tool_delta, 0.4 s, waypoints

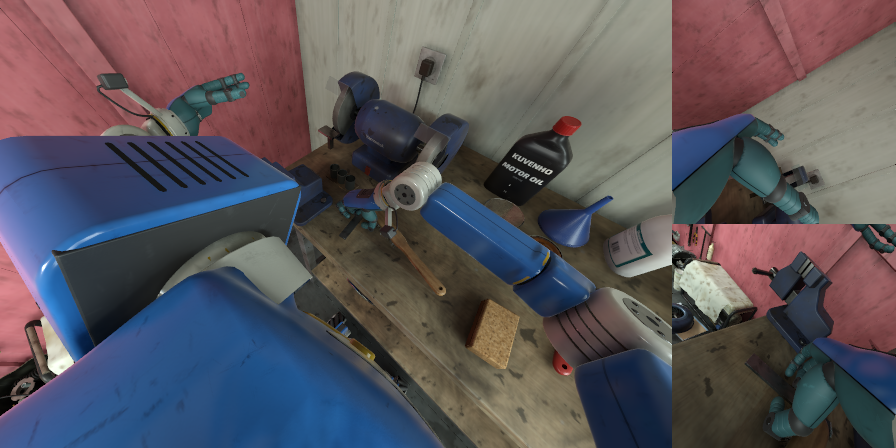R 53 502 331, 0 100 0, -81 0 59, 22, tips 16 21 107, 17 73 108, 6 44 75. L -188 222 464, 93 -15 33, 29 -24 -93, 96, tips 15 12 123, 21 -106 124, 4 -106 125. Base. Head 46 57. Camera 1381, 0 84 54, 100 0 0

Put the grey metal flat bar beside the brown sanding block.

R501500504500500500496t501505500i500496500m500500500 L500500500500500500500
